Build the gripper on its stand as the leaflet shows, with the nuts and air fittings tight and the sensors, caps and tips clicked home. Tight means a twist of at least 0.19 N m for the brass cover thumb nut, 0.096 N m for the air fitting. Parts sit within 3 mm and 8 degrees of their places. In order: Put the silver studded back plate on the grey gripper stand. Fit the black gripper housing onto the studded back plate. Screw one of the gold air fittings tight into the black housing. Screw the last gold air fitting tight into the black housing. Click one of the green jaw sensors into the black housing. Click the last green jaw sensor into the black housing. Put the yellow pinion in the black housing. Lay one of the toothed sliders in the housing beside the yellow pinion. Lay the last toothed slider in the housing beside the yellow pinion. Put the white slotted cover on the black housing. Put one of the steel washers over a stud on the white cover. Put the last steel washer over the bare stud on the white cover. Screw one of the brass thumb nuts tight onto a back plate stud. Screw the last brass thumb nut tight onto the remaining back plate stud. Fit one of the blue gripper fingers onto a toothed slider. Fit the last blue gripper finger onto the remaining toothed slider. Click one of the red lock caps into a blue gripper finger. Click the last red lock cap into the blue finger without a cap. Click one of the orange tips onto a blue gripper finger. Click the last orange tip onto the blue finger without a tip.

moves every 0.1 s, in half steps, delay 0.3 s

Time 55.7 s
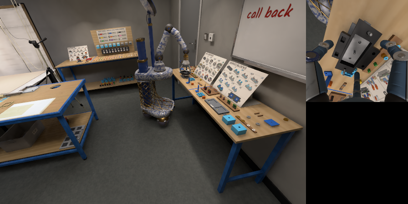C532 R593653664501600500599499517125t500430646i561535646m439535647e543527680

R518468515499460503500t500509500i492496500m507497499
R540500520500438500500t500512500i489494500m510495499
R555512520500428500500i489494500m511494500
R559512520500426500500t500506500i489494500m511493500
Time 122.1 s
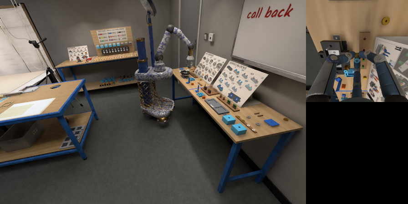C532 R609646679499600500597501474012t500488646i511506646m487508646e548530685

R489494490500402500500
R489494490500402500500i488494493m512491492
R489496490500400500500
R489496490500400500500
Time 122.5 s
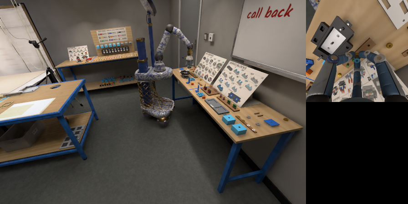C532 R606645677499600500588501547012t500488646i511506646m487508646e545528681

R489496490498402501500
R489498490498402501500
R490500492500402500500e493498493
R491504494500402500500
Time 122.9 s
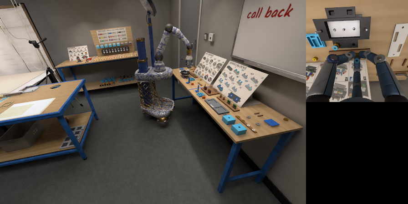C532 R604644675499600500532500595011t500487646i511506646m486508646e543527677

R491506494500400500500
R493508493500400500500
R494512494500402500500
R495514496498404501500
